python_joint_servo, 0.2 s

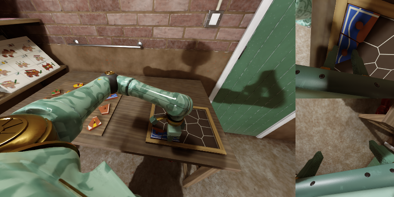R joints 103 79 -75 122 -128 130 -157, 402 -364 1000, 1 1 -100, 42 91 1, 110. L joints 88 34 -89 116 111 -108 57, 425 108 837, -1 0 -100, 86 51 -1, 32. Torso joints 246. Base. Head 37 42. Camera 173 50 1287, 59 45 -67, 60 -80 0
right.servo_j([1.804, 1.370, -1.304, 2.135, -2.228, 2.269, -2.746])
right.gripper.move(0.110)
left.servo_j([1.532, 0.589, -1.556, 2.029, 1.941, -1.879, 1.001])
left.gripper.move(0.032)
torso.move(0.246)
base.move(0.000, 0.000, 0.000)
head.move(0.644, 0.731)

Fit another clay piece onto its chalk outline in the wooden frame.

left.servo_j([1.569, 0.591, -1.553, 2.042, 1.986, -1.892, 1.012])
